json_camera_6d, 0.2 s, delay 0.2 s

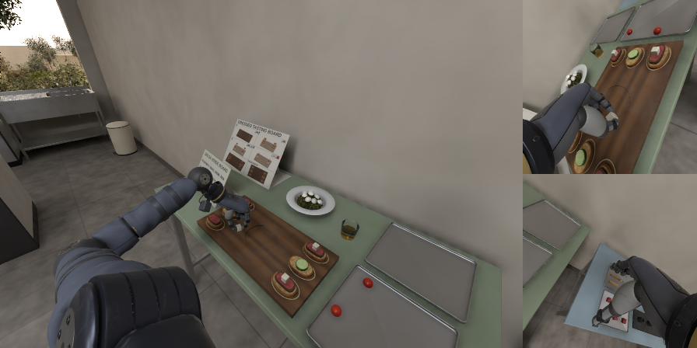R 514 269 148, 0 86 51, 78 -32 54, 96, tips 15 -12 123, 21 106 124, 4 106 125, -13 107 122, -28 104 102. L -75 182 707, 0 86 50, -99 8 -13, 6, tips 15 -31 124, 16 -60 126, 7 -45 65, -10 -42 58, -22 -41 53. Base. Camera 620, 0 -86 -51
{"right": {"position": [0.514, 0.269, 0.148], "rotation": [-0.630, -0.394, 0.670, 0.777, -0.317, 0.544], "gripper": 0.096, "thumb": [0.015, -0.012, 0.123], "index": [0.021, 0.106, 0.124], "middle": [0.004, 0.106, 0.125], "ring": [-0.013, 0.107, 0.122], "little": [-0.028, 0.104, 0.102]}, "left": {"position": [-0.075, 0.182, 0.707], "rotation": [0.152, 0.497, -0.855, -0.988, 0.078, -0.130], "gripper": 0.006, "thumb": [0.015, -0.031, 0.124], "index": [0.016, -0.060, 0.126], "middle": [0.007, -0.045, 0.065], "ring": [-0.010, -0.042, 0.058], "little": [-0.022, -0.041, 0.053]}, "base": [0.000, 0.000, 0.000]}

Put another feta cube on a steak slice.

{"right": {"position": [0.514, 0.269, 0.148], "rotation": [-0.630, -0.393, 0.670, 0.777, -0.317, 0.544], "gripper": 0.096, "thumb": [0.015, -0.012, 0.123], "index": [0.021, 0.106, 0.124], "middle": [0.004, 0.106, 0.125], "ring": [-0.013, 0.107, 0.122], "little": [-0.028, 0.104, 0.102]}, "left": {"position": [-0.162, 0.150, 0.779], "rotation": [0.141, 0.498, -0.856, -0.990, 0.064, -0.125], "gripper": 0.000, "thumb": [0.016, -0.039, 0.122], "index": [0.017, -0.052, 0.123], "middle": [0.007, -0.045, 0.063], "ring": [-0.010, -0.043, 0.057], "little": [-0.021, -0.041, 0.052]}, "base": [0.000, 0.000, 0.000]}
